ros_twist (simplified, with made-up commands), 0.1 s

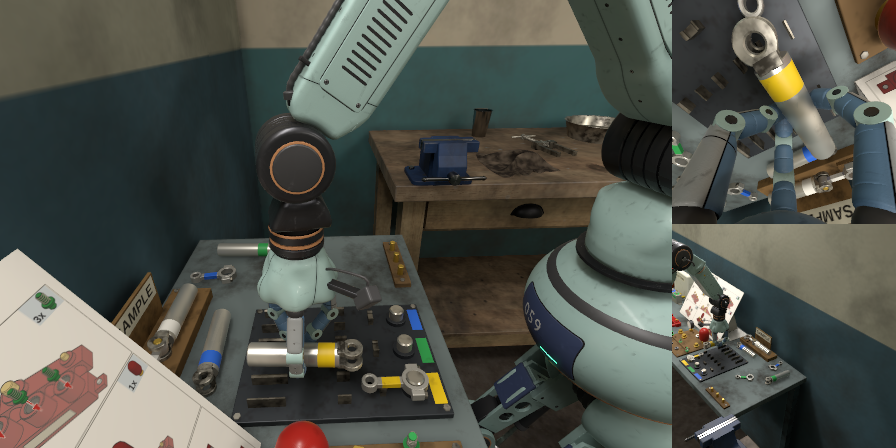R 457 86 75, 2 2 -100, 89 45 3, 15, tips 0 -6 145, 30 17 146, -5 2 146. Base. Camera 422 414 432, -3 -88 -48, -100 4 -1

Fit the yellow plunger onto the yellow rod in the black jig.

twist: {linear: {x: 0.018, y: 0.023, z: -0.078}, angular: {x: 0.03, y: -0.03, z: 0.15}}
gripper: {position: 0.019}
thumb: {thumb_x: 0.000, thumb_y: 0.000, thumb_z: 0.000}
index: {index_x: 0.000, index_y: 0.000, index_z: 0.000}
middle: {middle_x: 0.000, middle_y: 0.000, middle_z: 0.000}
cmd_vel: {linear: {x: 0.000, y: 0.000}, angular: {z: 0.00}}
